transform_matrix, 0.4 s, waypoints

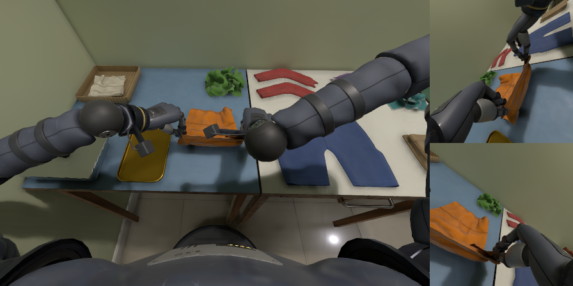R 433 -95 86, 20 -2 -98, 97 -15 20, 0, tips 17 39 126, 26 49 125, 9 51 127, -10 43 56, -22 42 51. L 432 106 86, 14 -15 -98, -69 70 -20, 0, tips 16 -44 125, 26 -52 126, 4 -49 126, -10 -43 56, -22 -42 51. Base. Head 0 57. Camera 120 0 516, 54 0 -84, 0 -100 0
right matrix: 0.147 0.969 0.199 0.433 0.989 -0.145 -0.025 -0.095 0.005 0.200 -0.980 0.086; gripper: 0.000; thumb: 0.017 0.039 0.126; index: 0.026 0.049 0.125; middle: 0.009 0.051 0.127; ring: -0.010 0.043 0.056; little: -0.022 0.042 0.051
left matrix: -0.712 -0.688 0.139 0.432 -0.702 0.697 -0.148 0.106 0.005 -0.203 -0.979 0.086; gripper: 0.000; thumb: 0.016 -0.044 0.125; index: 0.026 -0.052 0.126; middle: 0.004 -0.049 0.126; ring: -0.010 -0.043 0.056; little: -0.022 -0.042 0.051
base: 0.000 0.000 0.000
head: -0.001 1.000

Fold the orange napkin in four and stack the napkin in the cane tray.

right matrix: 0.101 0.979 0.177 0.413 0.995 -0.099 -0.020 -0.096 -0.002 0.178 -0.984 0.048; thumb: 0.017 0.061 0.118; index: 0.021 0.039 0.121; middle: 0.005 0.041 0.121; ring: -0.011 0.043 0.056; little: -0.021 0.041 0.051
left matrix: -0.711 -0.692 0.125 0.413 -0.703 0.699 -0.130 0.107 0.002 -0.180 -0.984 0.049; thumb: 0.017 -0.064 0.118; index: 0.021 -0.038 0.120; middle: 0.006 -0.039 0.121
